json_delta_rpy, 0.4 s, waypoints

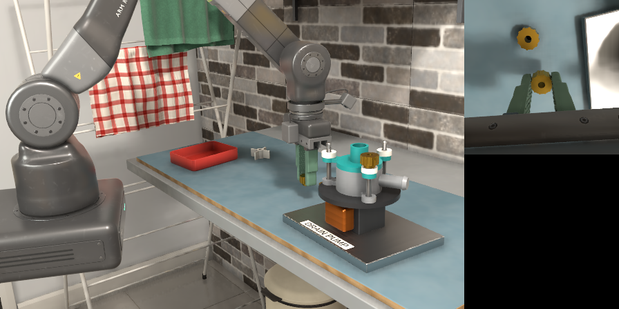R 535 -16 58, -1 0 -100, 19 -98 0, 24. Camera 257 -953 408, 13 95 -29, 99 -16 -6

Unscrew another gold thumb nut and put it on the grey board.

{"arm": {"position": {"x": -0.4, "y": 0.5, "z": -30.0}, "rotation": {"roll": 0.2, "pitch": -0.2, "yaw": -4.9}, "grip": 0.35}}
